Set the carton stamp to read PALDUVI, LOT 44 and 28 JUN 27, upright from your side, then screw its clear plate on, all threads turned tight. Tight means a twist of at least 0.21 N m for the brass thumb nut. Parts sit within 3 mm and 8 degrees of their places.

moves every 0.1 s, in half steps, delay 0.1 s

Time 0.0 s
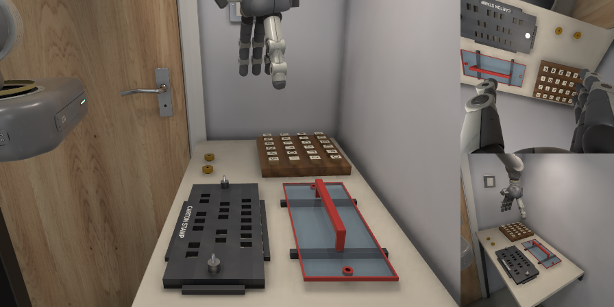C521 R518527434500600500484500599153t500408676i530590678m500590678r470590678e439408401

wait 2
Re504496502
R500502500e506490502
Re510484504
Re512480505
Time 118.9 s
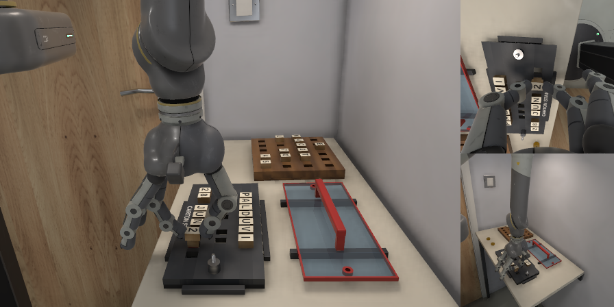C521 R483576368500600504400500504018t500478675i530595676m500519677r470595676e481408371

hold
R500500500
hold
hold
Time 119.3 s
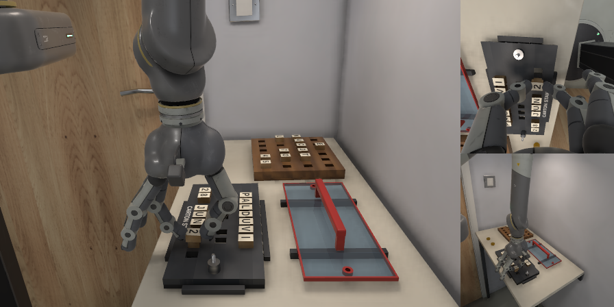C521 R483577368500600504400500504018t500478675i530595676m500519677r470595676e481409371

R500506500
R500512500t500510496m500483493
R500512500t500504499m500494498
R500508500t500499500m500501500e506508494
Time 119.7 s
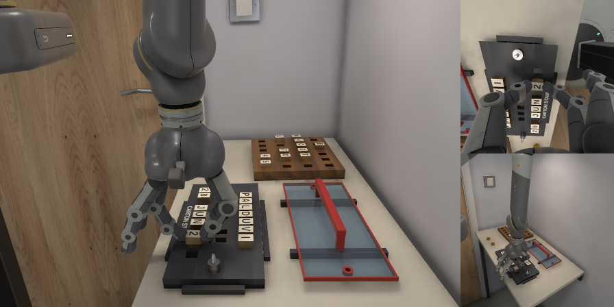C521 R483578368500600504400500504019t500478675i530595676m500519677r470595676e483410372

Rt500498500m500502500e502504492
Rt500497500m500502500
R500490500
R502480504t500496500m500503500
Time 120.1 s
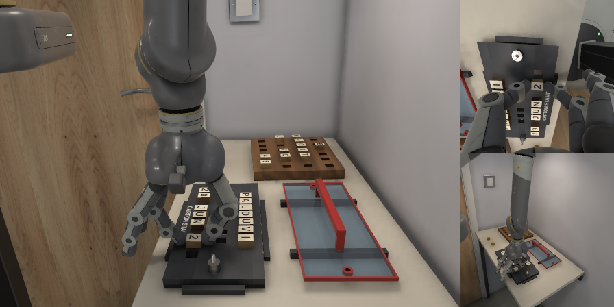C521 R483579368500600504400500504024t500476676i530595676m500522678r470595676e484411371

R507470514t500495500i500514492m500506500r500514492
R519462533t500495500i500517491r500517491
R531462561i500517490r500517490
R544466586i500515490r500516489
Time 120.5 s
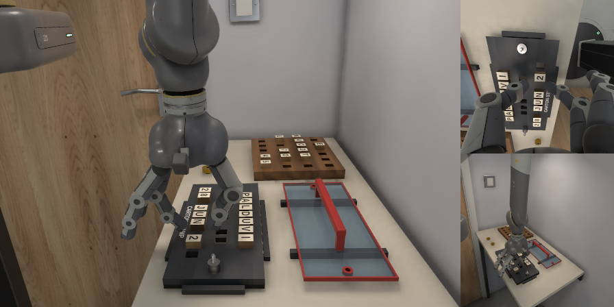C521 R485573372500600504400500504033t500471676i530605671m500527678r470605671e478405371

R553472601498498500500i500513490r500512490
R559480609t500499500i500510492m500501500r500510492
R559490613i500507495r500506495
R559498613t500503500i500504497m500497500
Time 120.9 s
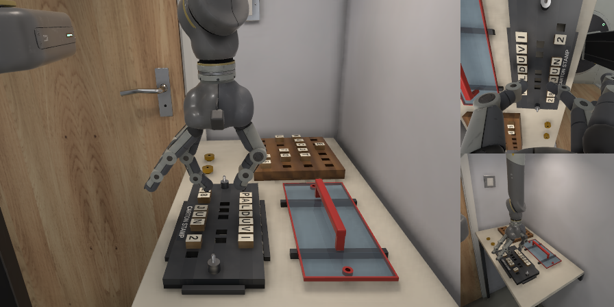C521 R497566393500600502400500503036t500469676i530621660m500528678r470621660e476401380

R561502611500500500500t500503499i500501500m500495499r500499500
R561500613498498500500t500503500i500500499m500498500r500500499
R559500613t500503499i500499501m500495499r500499500
R559500613t500509498i500497503m500487496r500496504
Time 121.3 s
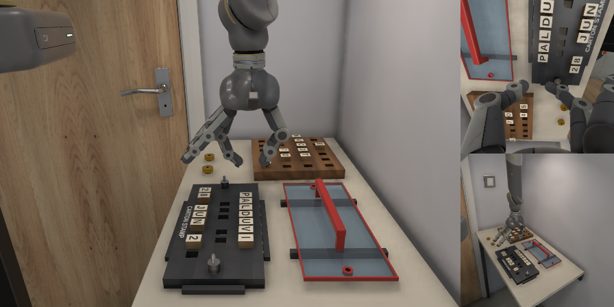C521 R510566419500600501400500503031t500471675i530624658m500525677r470623658e481407391

R559500611t500502500i500502498m500497500r500501500
R559502609498498498500t500507499i500499500m500491498r500497503
R555508603t500497502i500503497m500507503r500502498
R548514594r500502498
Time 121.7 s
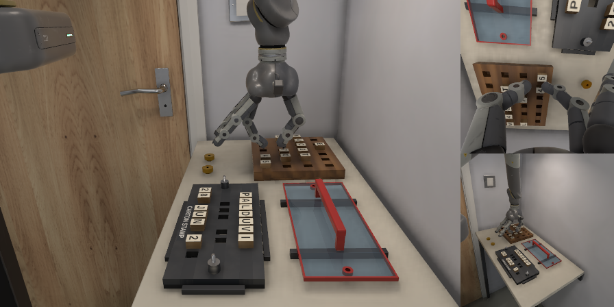C521 R523566443500600500400500502019t500476675i530622659m500519676r470623659e486415403

R535520568
R524524541t500497500
R511522519
R504516504
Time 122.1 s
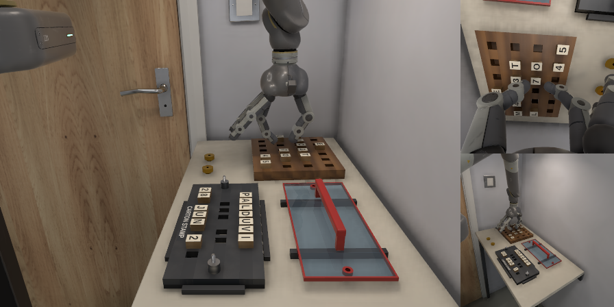C521 R532571460500600500400500502028t500473676i530624657m500524678r470624657e490427412

R500508498500500500500
hold
hold
R498508500
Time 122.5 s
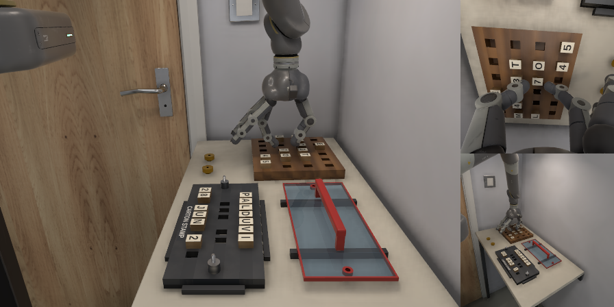C521 R532573460500600500400500502029t500473676i530624657m500524678r470624657e491428413

R498518500500500498500
R500520500
R500518500
R500514498
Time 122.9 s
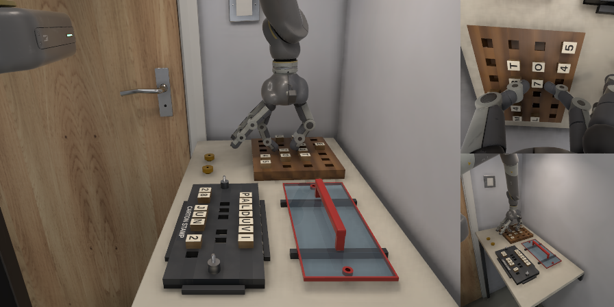C521 R532576460501600500400501502029t500473676i530624657m500524678r470624657e491430414

R500510498t500503500m500496500
Rt500503501m500495500
Rt500503501m500495500
Rt500504501m500495500
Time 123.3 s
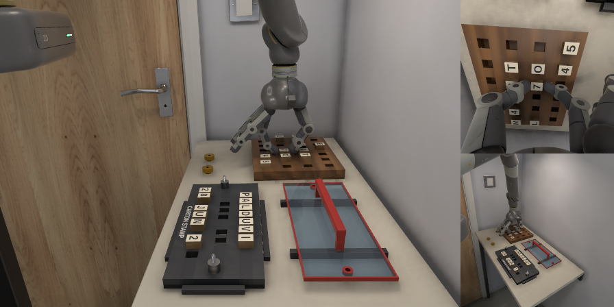C521 R532578460501600500400501502024t500475675i530624657m500522678r470624657e492431414

Rt500501500m500498500
Rt500506497i500497502m500490496r500497503
Rt500511495i500493506m500481492r500493506
Rt500515494i500492506m500476490
Ri500492506m500478491r500492506
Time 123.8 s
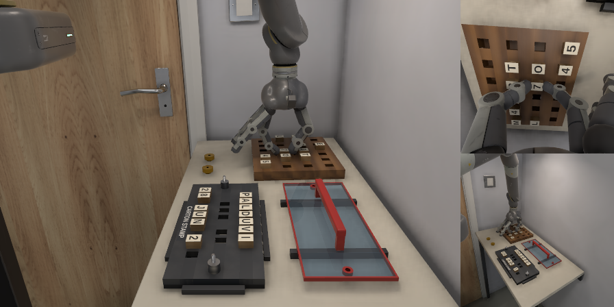C521 R532578460501600500400501502019t500477675i530621659m500520678r470622659e492431414

Ri500492506m500477491r500492506
Ri500492505r500492506
R500492500i500492505r500492505
R500484500i500492505r500492505
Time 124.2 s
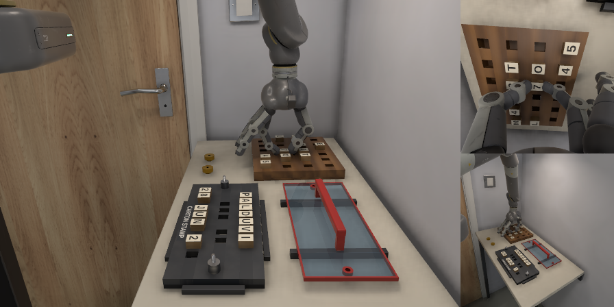C521 R532578460501600500400501502018t500478675i530612667m500519678r470613667e492431414

R500472500i500492505r500492505
R498464498i500492504r500492505
R491460484i500492504r500493504
R482460463i500493504r500496502
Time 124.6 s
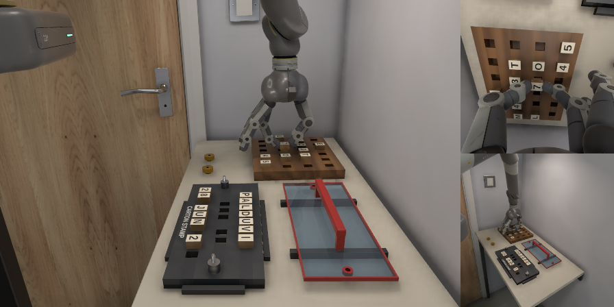C521 R531572459501600500400501502018t500478675i530601673m500519678r470602673e489425412

R467466434
R456472410500502500500i500497502r500498501
R447482391e472444447
R441490383500500502500e472450445
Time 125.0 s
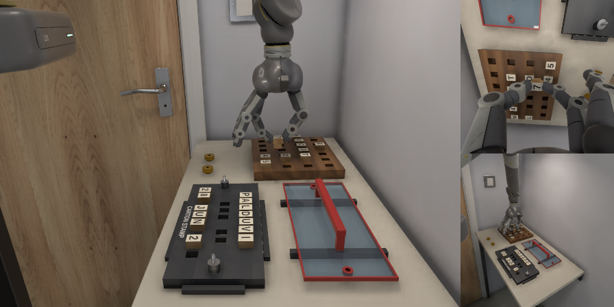C521 R524564443502600500400502503018t500478675i530595676m500519678r470599675e484412401

R439496383e476458445
R441498381e476464445
R441500381500502502500e476470445
R439500379
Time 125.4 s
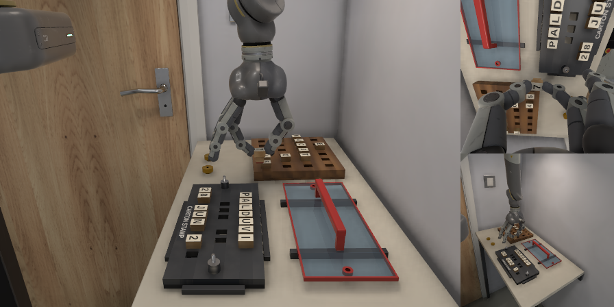C521 R512564420501600500400501502018t500478675i530595676m500519678r470598676e480405392

R439500381
R441502381
R441504381
R441506383
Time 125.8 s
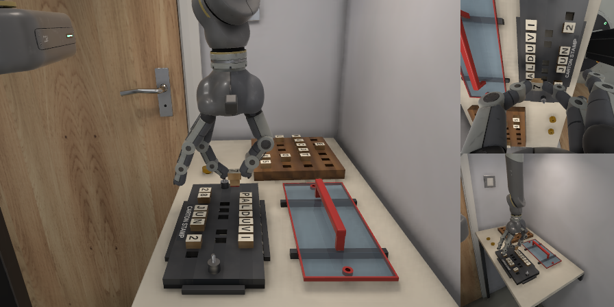C521 R497564390501600501400501503018t500478675i530595676m500519678r470598676e473399376

R445514389
R452522402
R463528428
R476530455498502502500
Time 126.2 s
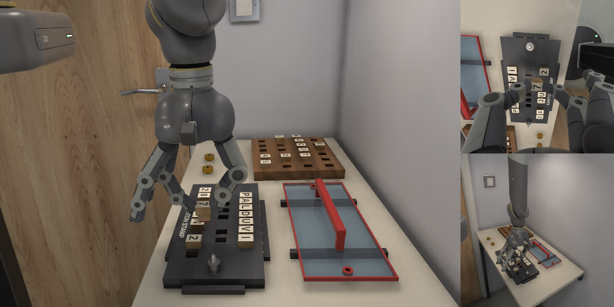C521 R486567369501600501400501503018t500478675i530595676m500519678r470598676e472400367

R491530480
R498526494
R500516500
hold
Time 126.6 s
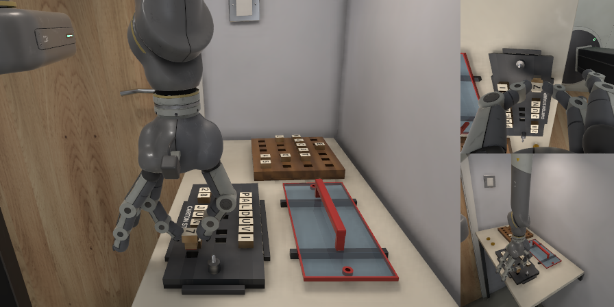C521 R483574363500600500400500504018t500478675i530595676m500519678r470598676e478406368

hold
hold
R500502500
R498506498
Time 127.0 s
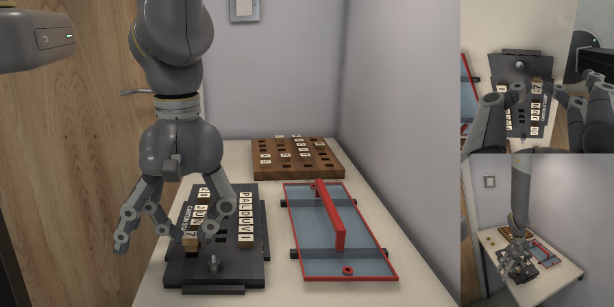C521 R483574363500600500400500504018t500478675i530595676m500519678r470598676e479406370

R498508498
R500508498
R500508500
R500508500
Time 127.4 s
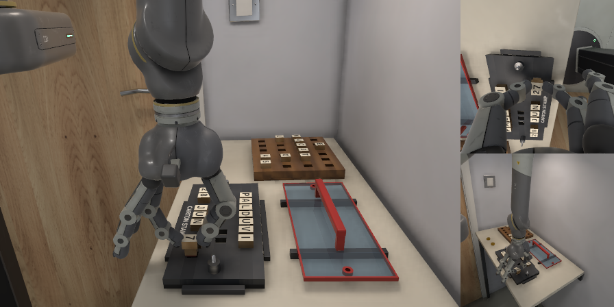C521 R483576362500600500400500504018t500478675i530595676m500519678r470598676e480408371

R500506500
hold
hold
hold
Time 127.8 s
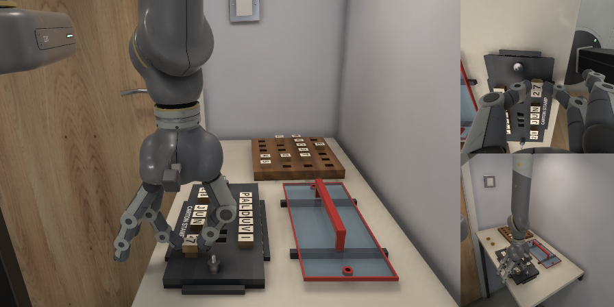C521 R483577362500600500400500504018t500478675i530595676m500519678r470598676e482409371

R500506500
R500512500t500511496m500483493
R500512500t500504499m500494498
R500508500t500499500m500501500
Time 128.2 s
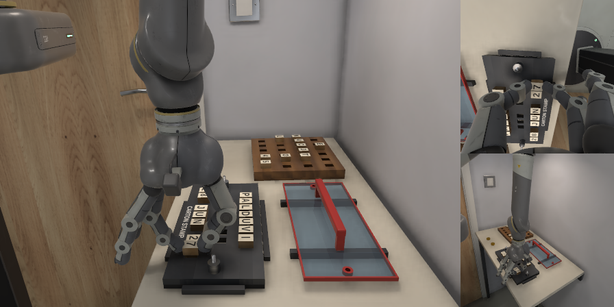C521 R483579362500600500400500504019t500478675i530595676m500519678r470598676e483411372

Rt500498500m500502500
Rt500497500m500502500
R500490500
R500478502t500496500m500503500
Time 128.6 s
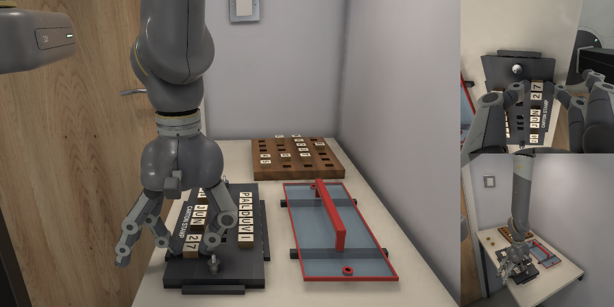C521 R483579362500600500400500504024t500475676i530595676m500522678r470598676e484412373

R505468516t500495500i500514492m500507500r500513492
R514462535t500495500i500517491r500516490
R527462565i500517490r500516490
R536466592502500500500i500516489r500516489
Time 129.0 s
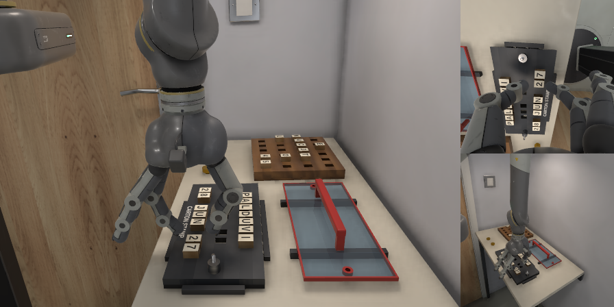C521 R485572368500600500400500504035t500470676i530608669m500528678r470609668e478405372

R543474608i500513490r500512491
R547482616i500510492r500508493e500492550
R547490620502498500500i500505495r500504496e509502556
R548496622t500504500i500503497m500496500
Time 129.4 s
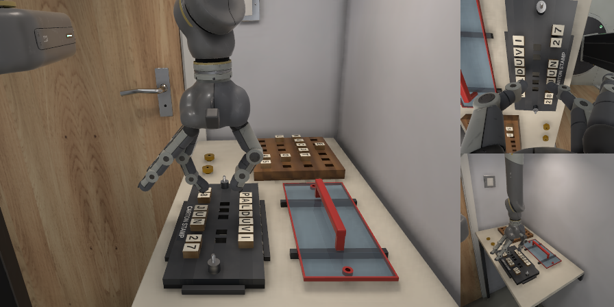C521 R496566396500600501400500504037t500469676i530623659m500529678r470621660e476401384

R549500620t500503499i500501499m500494498r500503497
R547502618502500500500t500502500i500501499m500497500r500505496
R547500618t500504499i500499501m500494498r500504496
R549500620t500509498i500494505m500487496r500500499
